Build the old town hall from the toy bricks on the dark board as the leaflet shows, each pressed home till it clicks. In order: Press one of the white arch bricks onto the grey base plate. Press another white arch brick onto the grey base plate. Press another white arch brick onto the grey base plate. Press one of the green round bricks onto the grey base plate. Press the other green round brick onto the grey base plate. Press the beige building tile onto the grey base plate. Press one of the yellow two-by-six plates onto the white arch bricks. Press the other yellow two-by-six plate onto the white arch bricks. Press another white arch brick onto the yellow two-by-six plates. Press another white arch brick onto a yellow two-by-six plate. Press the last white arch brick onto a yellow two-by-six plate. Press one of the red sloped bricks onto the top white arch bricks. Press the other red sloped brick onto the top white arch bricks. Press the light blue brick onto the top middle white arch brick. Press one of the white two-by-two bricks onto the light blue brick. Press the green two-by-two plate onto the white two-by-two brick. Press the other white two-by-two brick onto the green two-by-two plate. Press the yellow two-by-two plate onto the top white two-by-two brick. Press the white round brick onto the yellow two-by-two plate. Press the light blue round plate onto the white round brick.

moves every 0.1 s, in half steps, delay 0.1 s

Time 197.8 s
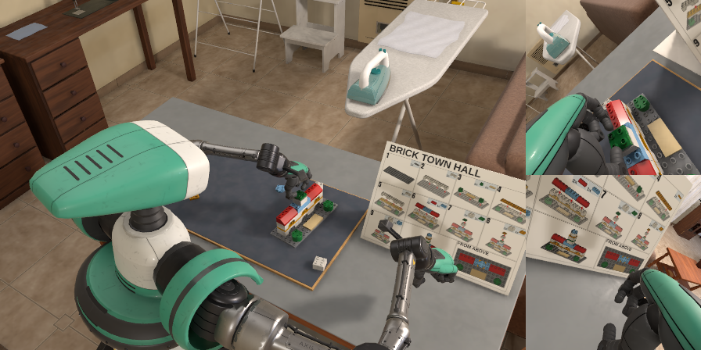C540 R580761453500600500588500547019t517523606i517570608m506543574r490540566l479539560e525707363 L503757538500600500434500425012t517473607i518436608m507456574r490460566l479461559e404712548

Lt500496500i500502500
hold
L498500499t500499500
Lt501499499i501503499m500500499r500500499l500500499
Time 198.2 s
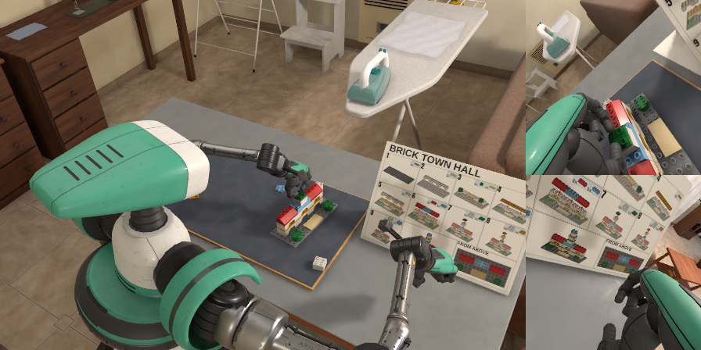C540 R580761453500600500588500547019t517523606i517570608m506543574r490540566l479539560e525707363 L503757538500600500434500425006t517469607i518439608m506456574r490460566l478461560e404712548

Li500500499m500500499r499500500
L500504500t500499499i500501499
L500508500t500499500i500499500m500500501l501500500
Li500499501
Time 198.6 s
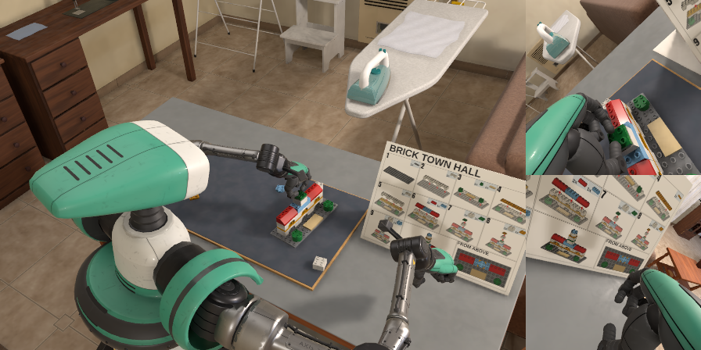C540 R580761453500600500588500547019t517523606i517570608m506543574r490540566l479539560e525707363 L502758538500600500434500425005t518468606i518440607m506456574r490460566l478461559e404712547

Lr501500500
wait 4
L500502500
Li499499500
hold
hold
L500506500t499501501
L500512500i499500501
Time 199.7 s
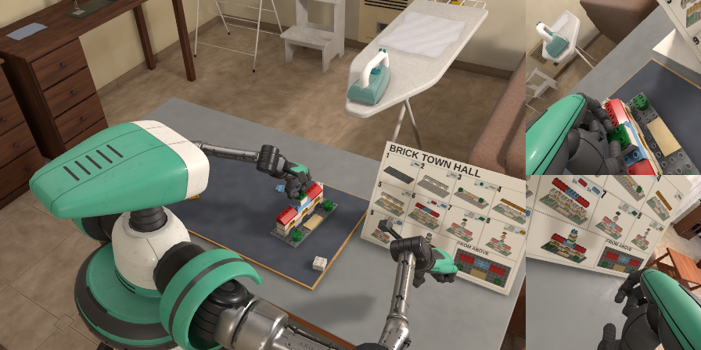C540 R580761453500600500588500547019t517523606i517570608m506543574r490540566l479539560e525707363 L502758538500600500434500425004t518467606i518439607m506456575r491460566l479461559e404713547

L500516500
L499520502
L499520502
L499520502t500501502
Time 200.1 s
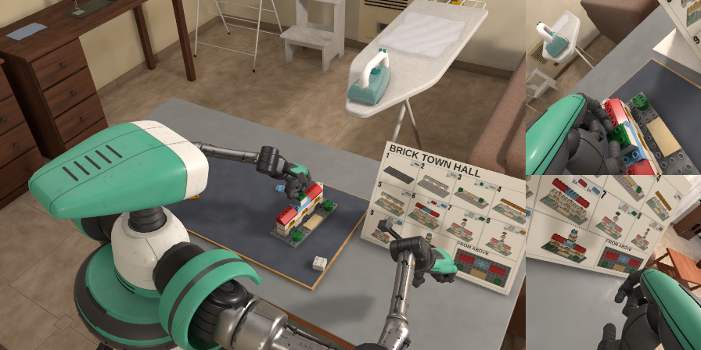C540 R580761453500600500588500547019t517523606i517570608m506543574r490540566l479539560e525707363 L503759538501600500434500425004t517467605i518439607m506456575r491460566l479461559e404713547

hold
L498520501i499499502
L498522501t500501503
hold
L498522501499500502500t501502504i499499503
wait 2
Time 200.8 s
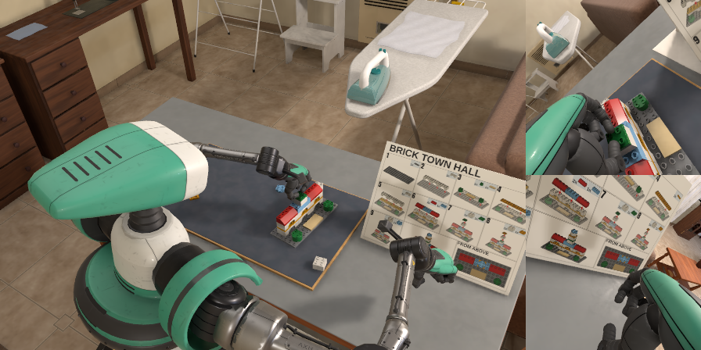C540 R579761453500600500588500547019t517523606i517570608m506543574r490540566l479539560e525707363 L503759538501600500434501425004t517466605i518439607m506456575r491460566l479461559e404714547

L498508501499500502500i499498503
L498494499500500500500t501506505i498495503
L500484492500498500500t500513504i497488502
L505478478500496500500t499519502i497481500
L511484451501492498500t498512499i499488498
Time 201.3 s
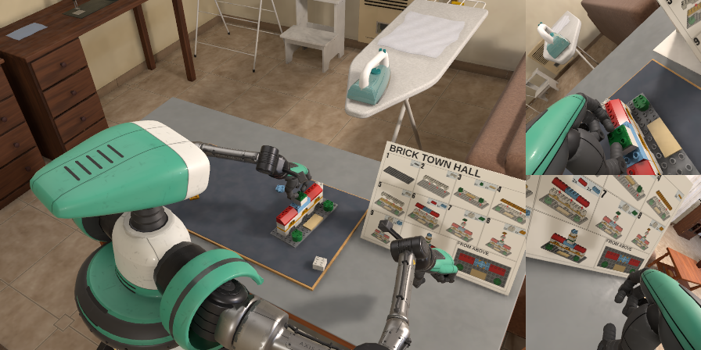C540 R580761453500600500588500547019t517523606i517570608m506543574r490540566l479539560e525708363 L503758538501600500435501424012t518472609i517434610m506456575r491460566l479461559e404713547

L516498427500488500500i500496497
L520516412501484502500t499500497
L522530406501482502500t500499498e571518465
L522538406500482500500i500501500e571520459
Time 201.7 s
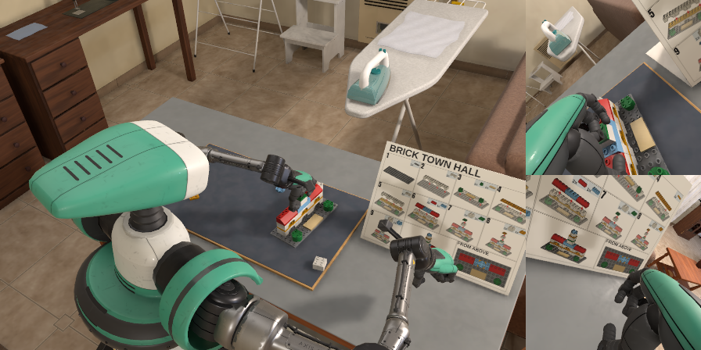C540 R580761453500600500588500547019t517523606i517570608m506543574r490540566l479539560e525707363 L505757524501600500441501419029t516483608i516423607m506456575r491460566l479461559e414715544

L520540406500484500500
L520542408500484500500
L519544410500484500500
L518542420500486500500
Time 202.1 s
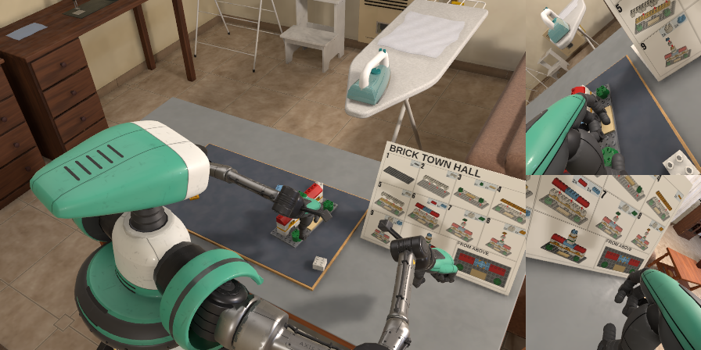C540 R580761453500600500588500547019t517523606i517570608m506543574r490540566l479539560e525708363 L510766504501600501452501412027t516482607i516424607m506456575r491460566l479461559e428721534

L514540433499488502500
L510534455500492500500e528514463
L506526475500496500500
L501516490
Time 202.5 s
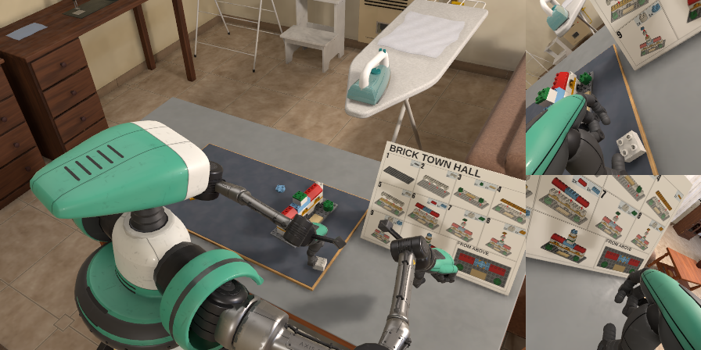C540 R580761453500600500588500547019t517523606i517570608m506543574r490540566l479539560e525708363 L513774490500600501460501408027t516482607i516424607m506456575r491460566l479461559e437726523

hold
hold
hold
L501510498498498499500
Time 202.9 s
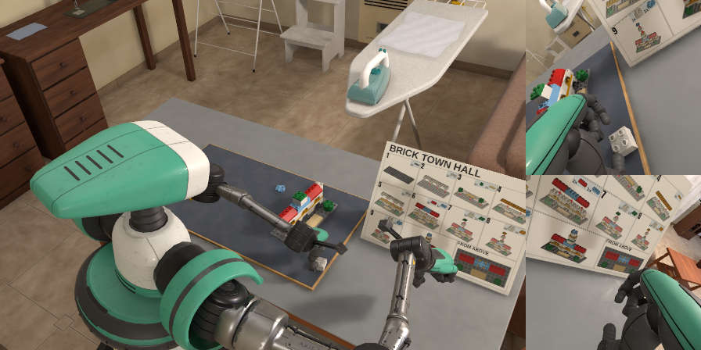C540 R580761453500600500588500547019t517523606i517570608m506543574r490540566l479539560e525708363 L513776489500600501460501408027t516482607i516424607m506456575r491460566l479461559e438727521

L501520496
L501524498
L500518500
L498514499
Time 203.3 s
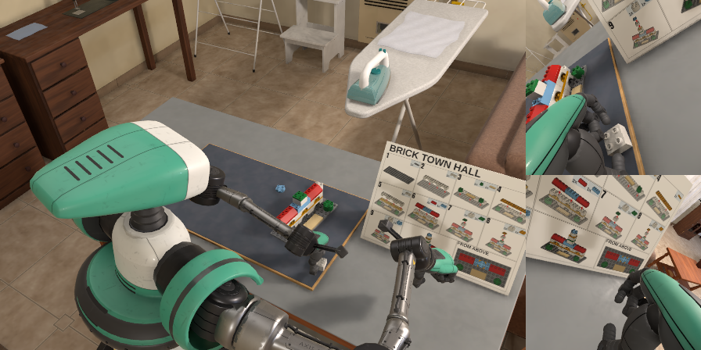C540 R580761453500600500588500547019t517523606i517570608m506543574r490540566l479539560e525708363 L514780488500600500461500408027t516482607i516424607m506456575r491460566l479461559e438728521

L498510499
hold
hold
Lt500497499i500503500
Lt501495499i501505500
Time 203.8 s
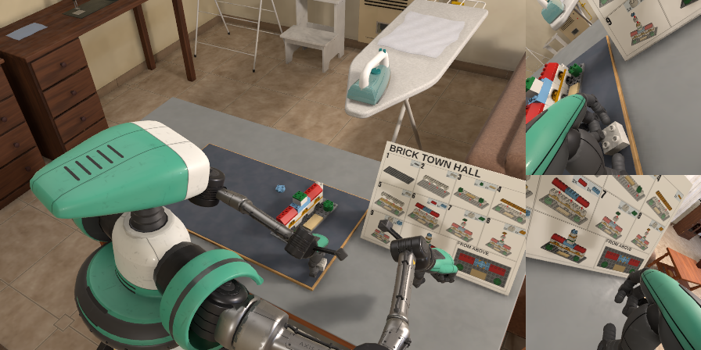C540 R580761453500600500588500547019t517523606i517570608m506543574r490540566l479539560e525708363 L513781488500600500461500408027t516482607i516424607m506456575r491460566l479461559e437729520

Lt501495500
Li501505500
Li500505500
Lt500499500i500505500
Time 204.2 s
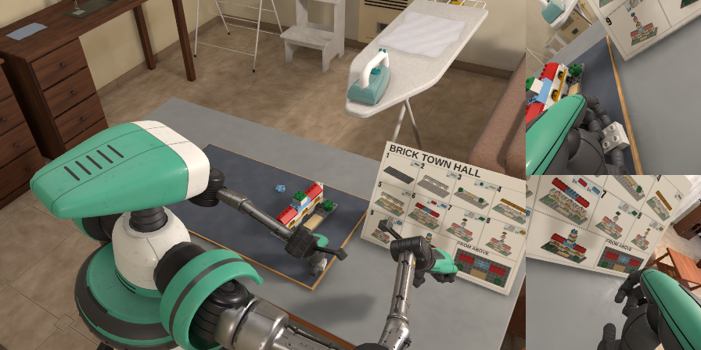C540 R580761453500600500588500547019t517523606i517570608m506543574r490540566l479539560e525708363 L513781488500600500461500408019t517477607i517430607m506456575r491460566l479461559e437729520

Lt500497500i500505501
Lt500500499i500501500
Lt500497498i500503498m500500498r499499498l500500499
L500500500t500494498i501506497m500500497r500500497l500500497
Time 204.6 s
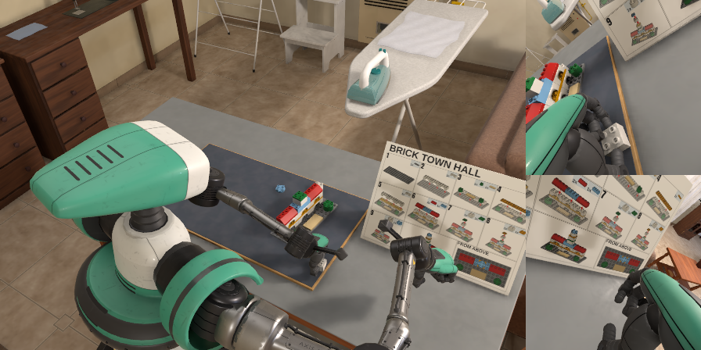C540 R580761453500600500588500547019t517523606i517570608m506543574r490540566l479539560e525708363 L513781488500600500461500408017t517477606i517433608m506456575r491460566l479461559e437729520

L500498500t500493498i501506497m500500497r500500497
L498484506t501492498i502508497m500500497r500500497l501500497
L497468516500502500500i502509497m500500497r500500497
L491454537500508500500m500500497r500500497l501499498
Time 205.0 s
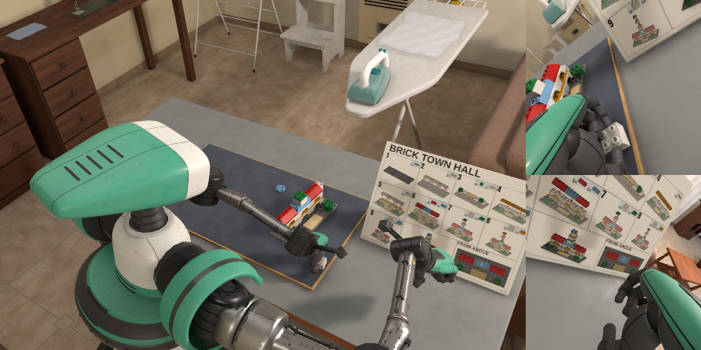C540 R580761453500600500588500547019t517523606i517570608m506543574r490540566l479539560e525708363 L513779489500600500461500408016t517475606i518433608m506456571r490460562l479461556e437729521

L486444560500512500500m500500497r500500497l500500498e467466553
L482438578500514500500e455460564
L481436584500516500500m500500497r500499497l500500498e447460563
L480438588500516500500e440464559
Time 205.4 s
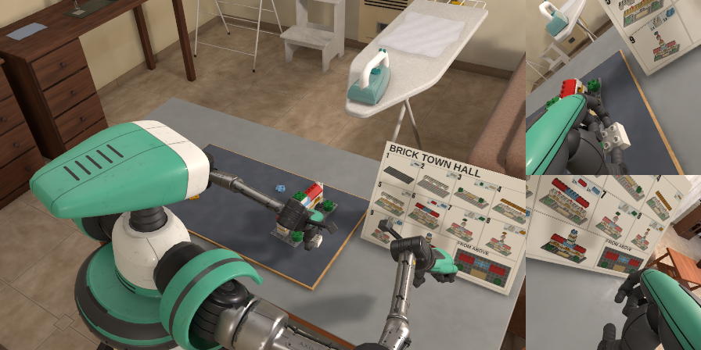C540 R580761453500600500588500547019t517523606i517570608m506543574r490540566l479539560e525707363 L510768502500600500453500412015t518475607i518433608m506456567r491460559l479461553e431723531

L481438590500516500500m500500497e438462552
L480444592500516500500r499499499l500499499e435466547
L480450592500518500500e433470540
L480468588500518500500m500499499r499499499l500499499e436478533
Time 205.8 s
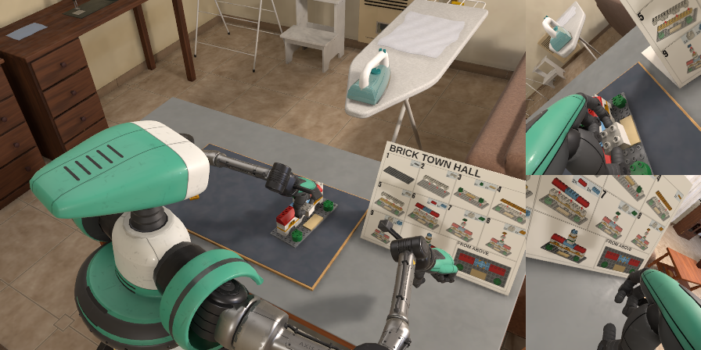C540 R580761453500600500588500547019t517523606i517570608m506543574r490540566l479539560e525707363 L506756521500600500443500418015t518475607i518433608m506456564r490459557l479460552e418715542

L482484580500514500500
L486502559500510500500
L491510537500506500500r500498499l500499500
L495510515
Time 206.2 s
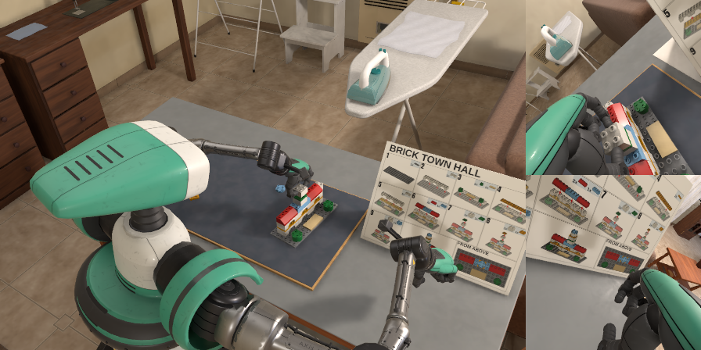C540 R580761453500600500588500547019t517523606i517570608m506543574r490540566l479539560e525708363 L503753536500600500435500424016t518475607i518433608m506455563r490458556l478459551e406712547

L498504506
L500500500501500498500
hold
hold
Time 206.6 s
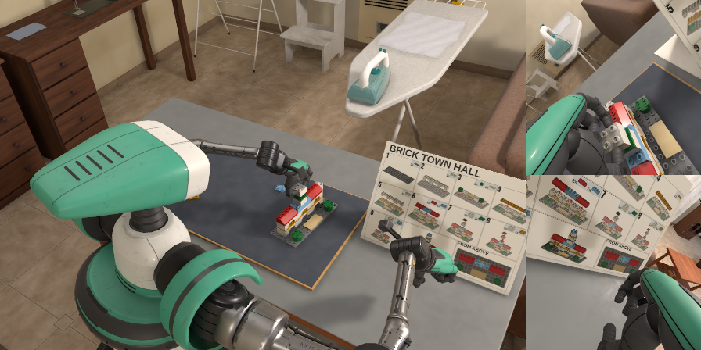C540 R580761453500600500588500547019t517523606i517570608m506543574r490540566l479539560e525708363 L503754538501600500435500424016t518475607i518433608m506455563r490457556l478458551e405712548

L500506500
L502510501501500502500
L502512501
L500510500
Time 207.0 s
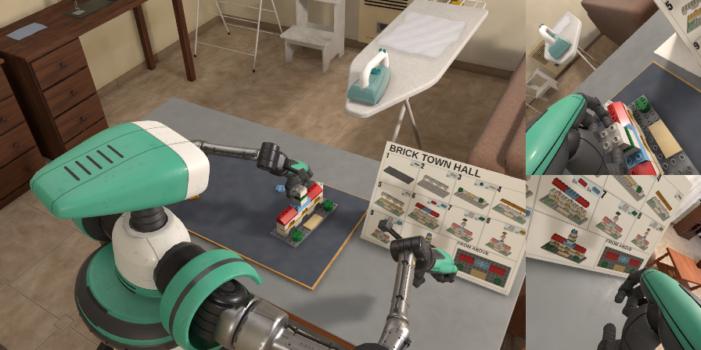C540 R580761453500600500588500547019t517523606i517570608m506543574r490540566l479539560e525708363 L503756538500600500434500424016t518475607i518433608m506455563r490457556l478458551e405713547

L498508501
hold
hold
Lt500491497i501511495
L500506500t501486495i502515492
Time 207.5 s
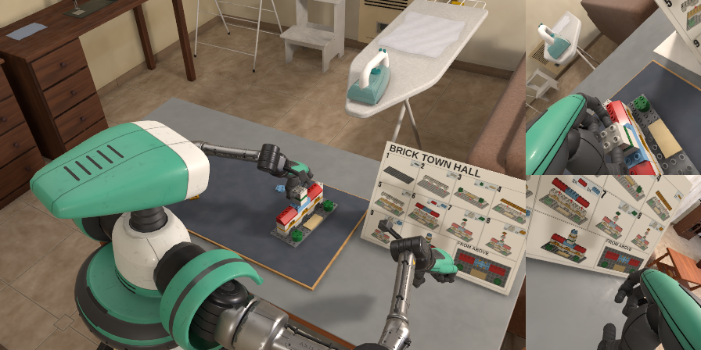C540 R580761453500600500588500547019t517523606i517570608m506543574r490540566l479539560e525708363 L503757538500600500434500424016t518475607i518433608m506455563r490457556l478458551e405713547

L500512500t501485494i502516491
L498516499i503516492
L498518499
L500518500
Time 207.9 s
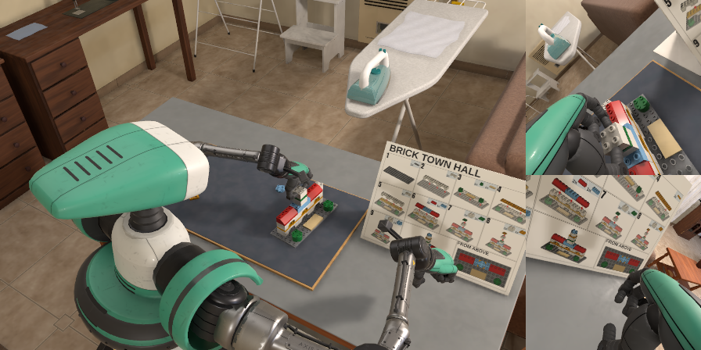C540 R580761453500600500588500547019t517523606i517570608m506543574r490540566l479539560e525708363 L503757538500600501434501424016t517475606i517433607m506455563r490457556l478458551e405714547

L500516500
L500518500
L500518500
hold
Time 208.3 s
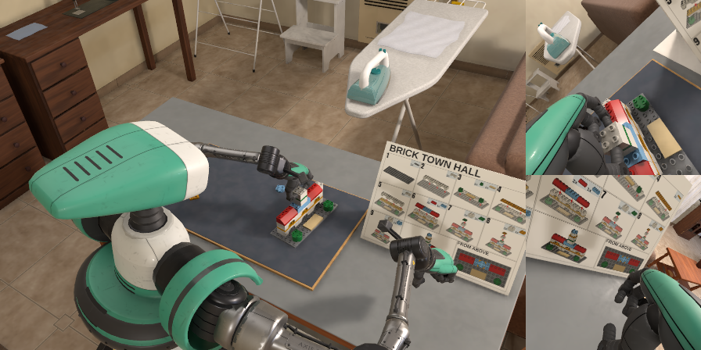C540 R579761453500600500588500547019t517523606i517570608m506543574r490540566l479539560e525708363 L503758538501600501435501424016t518475606i518433607m506455563r490457556l478458551e405714547

hold
hold
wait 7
L498506499t501491497i501510496
L498500499500500500500t500498500i500502500
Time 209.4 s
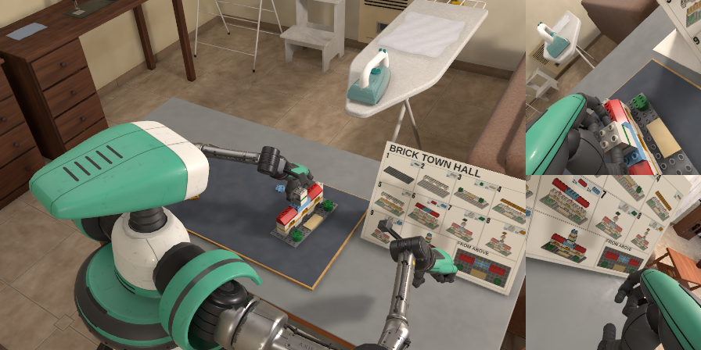C540 R580761453500600500588500547019t517523606i517570608m506543574r490540566l479539560e525708363 L503759538500600501435501424016t518475606i518433607m506455563r490457556l478458551e405714547

L498498499t500501500i500499500
Lt500502500i500499500
L500500500t500503500i500498500
Li500499500
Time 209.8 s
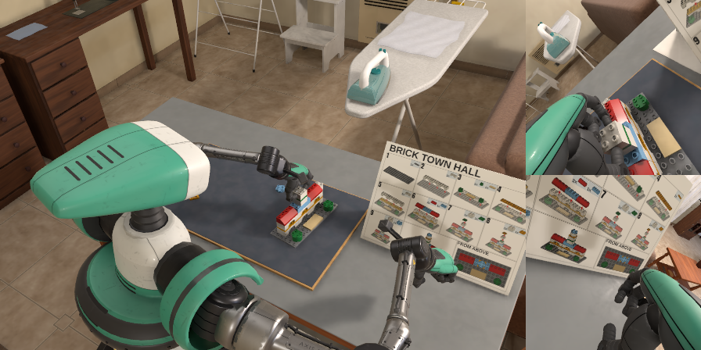C540 R580761453500600500588500547019t517523606i517570608m506543574r490540566l479539560e525708363 L503758538500600500435501424018t518476606i518431607m506455563r490457556l478458551e404714547

hold
L500496500t500502500i500498500
L500482500t499504500i499495500m500501504r500501502l500500502
L493466502500504500500m500500506r500502506l501502505
L470460510500522500500t499502500i499497500m500500506r500502504l500501503
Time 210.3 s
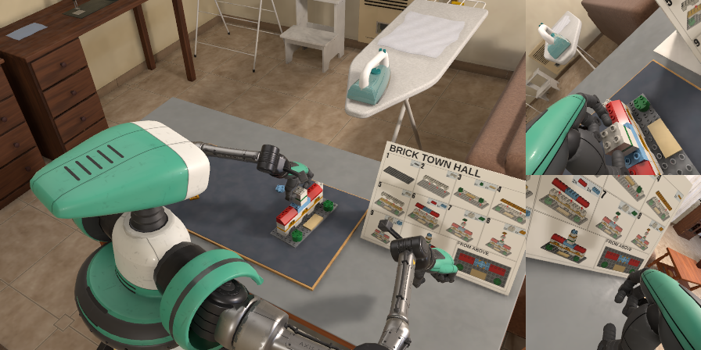C540 R580761453500600500588500547019t517523606i517570608m506543574r490540566l479539560e525708363 L503756538500600501434501424024t517480606i518427607m506456565r490457557l478458552e405714547

L442466520500542500500i499499500m500500506r500502506l501502505
L418484529500556500500m500501505r500501505
L404504533500564500500
L402516535498570501500m500500502r500500502l500500502
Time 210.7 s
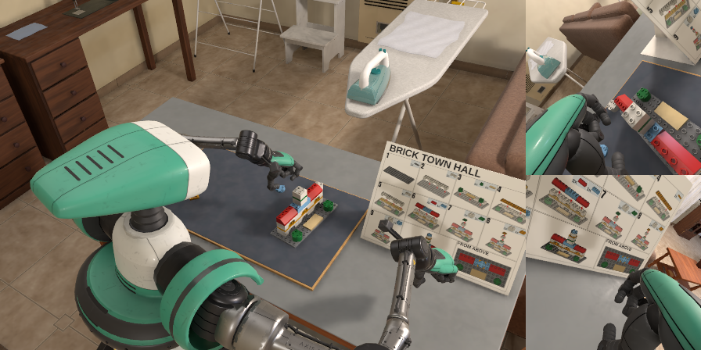C540 R580761453500600500588500547019t517523606i517570608m506543574r490540566l479539560e525708363 L490751542500600501414501449026t517481606i517425607m506457573r490460564l479461558e389710550

L402518533498570501500r500500501
L404518533498570499500
L403520535498570499500
L403522537498568499500
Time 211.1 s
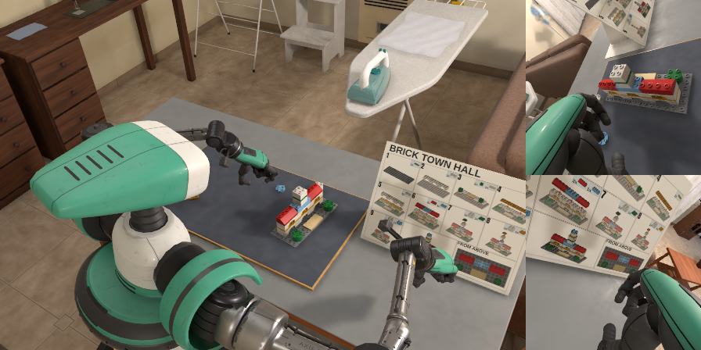C540 R580761453500600500588500547019t517523606i517570608m506543574r490540566l479539560e525708363 L470755549500600501400500497026t517481606i517425607m506456574r490460566l478461559e363705547

L403524535500568500500
L403528535499568502500
L406530534498568501500
L406532534498568501500
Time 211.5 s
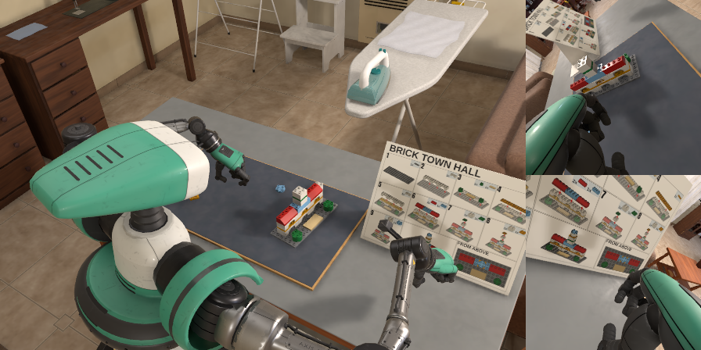C540 R580761453500600500588500547019t517523606i517570608m506543574r490540566l479539560e525708363 L449760557500600501410500544026t517481606i517425607m506456574r490460566l478461559e351701542

L407532532498568501500
L405534532499568502500
L407536532499568502500
L413536530499562502500
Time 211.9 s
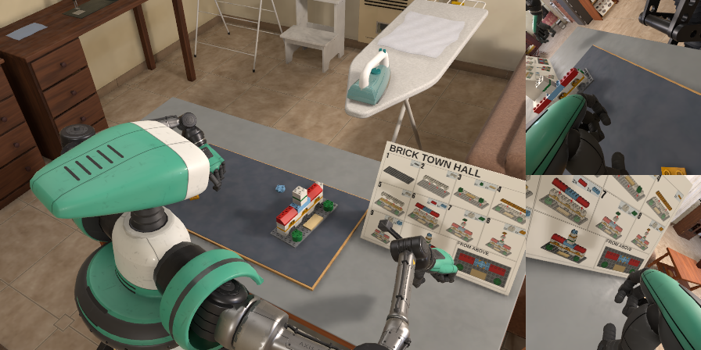C540 R580761453500600500588500547019t517523606i517570608m506543574r490540566l479539560e525708363 L430767563501600501442500581026t517481606i517425607m506456574r490460566l478461559e350702541

L425532525499554504500
L447530517499538504500
L468528509499524502500
L484518504
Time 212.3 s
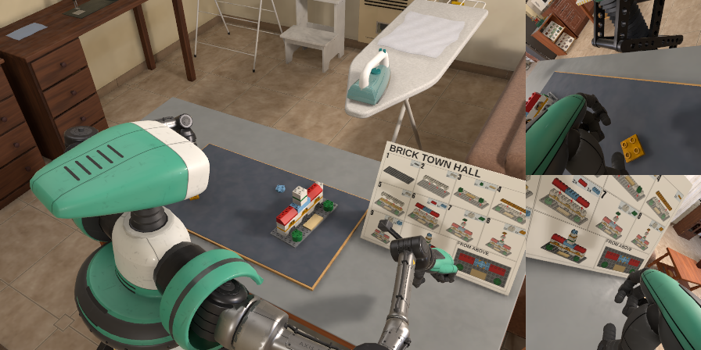C540 R580761453500600500588500547019t517523606i517570608m506543574r490540566l479539560e525708363 L417774568501600500472500596026t517481606i517425607m506456574r490460566l478461559e352704542

hold
hold
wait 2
L500500500500502500500
hold
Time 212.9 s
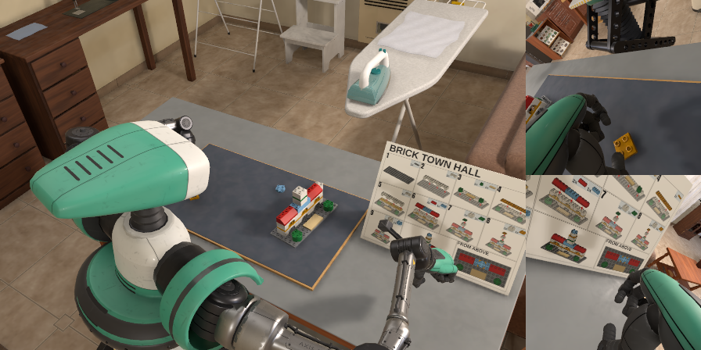C540 R580761453500600500588500547019t517523606i517570608m506543574r490540566l479539560e525708363 L415775568500600500474500597026t517481606i517425607m506456574r490460566l478461559e352704542

Le501516498
hold
L498500499e497522495
L501498502502500501500e499524496
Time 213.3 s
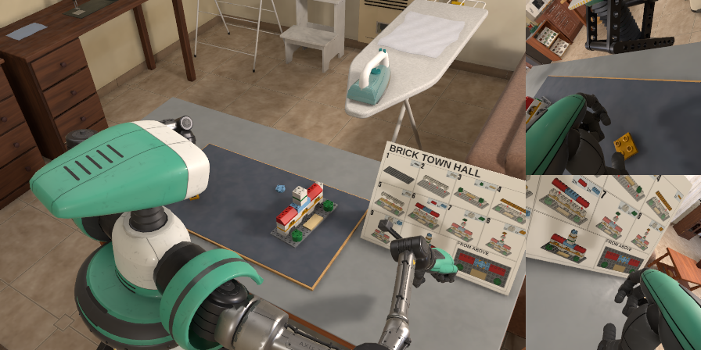C540 R580761453500600500588500547019t517523606i517570608m506543574r490540566l479539560e525707363 L415775568500600500475500597026t517481606i517425607m506456574r490460566l478461559e352706542

Le498528493
L502498499e500528494
Le500532492
Le503536490
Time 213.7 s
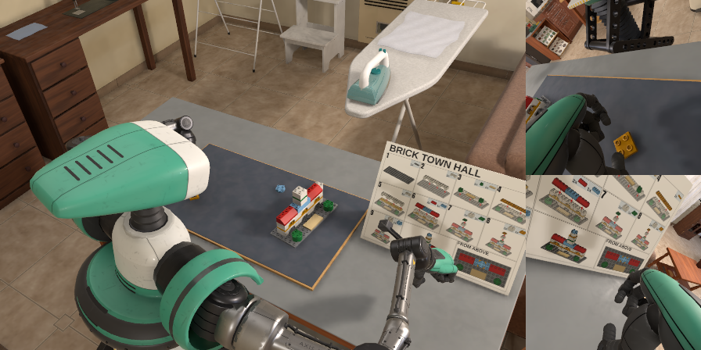C540 R580761453500600500588500547019t517523606i517570608m506543574r490540566l479539560e525708363 L416775569500600500475500597026t517481606i517425607m506456574r490460566l478461559e352712541

Le505542489
Le508550486
Le513556485
Le518558482
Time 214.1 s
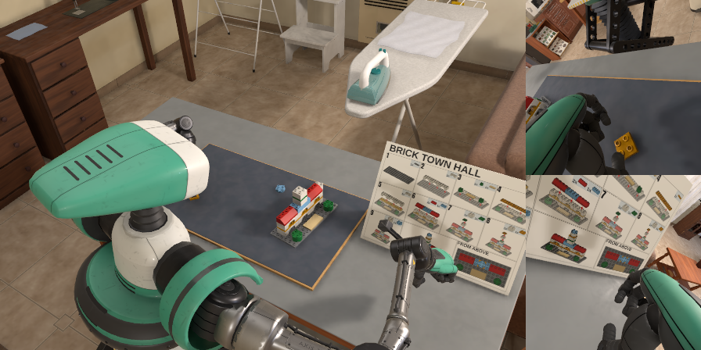C540 R580761453500600500588500547019t517523606i517570608m506543574r490540566l479539560e525707363 L416775569500600500475500597026t517481606i517425607m506456574r490460566l478461559e353721538

Le517546486
hold
hold
hold
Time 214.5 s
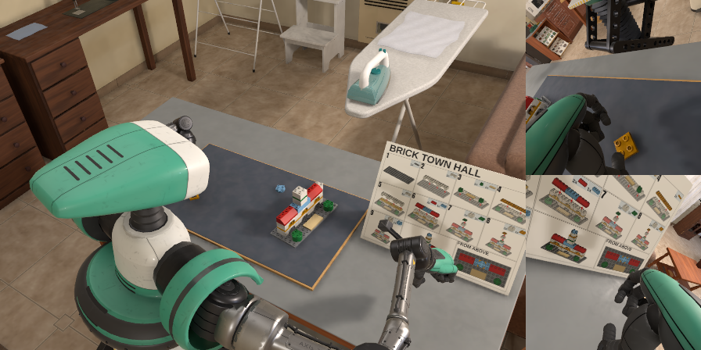C540 R580761453500600500588500547019t517523606i517570608m506543574r490540566l479539560e525708363 L415775569500600500475500597026t517481606i517425607m506456574r490460566l478461559e355729535

L501502504
L501506511e506494508
L500518508e501488509
L499528504e498484508
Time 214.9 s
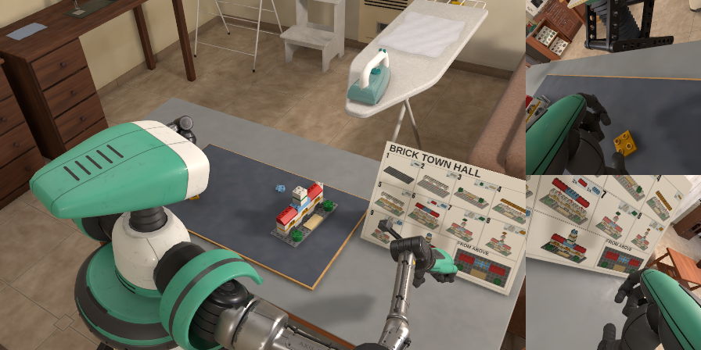C540 R580761453500600500588500547019t517523606i517570608m506543574r490540566l479539560e525708363 L416776570500600500475500597026t517481606i517425607m506456574r490460566l478461559e356729536

L498532501e498488506
L498532499e501496502
L500524500
L500512500t500497500i500502500
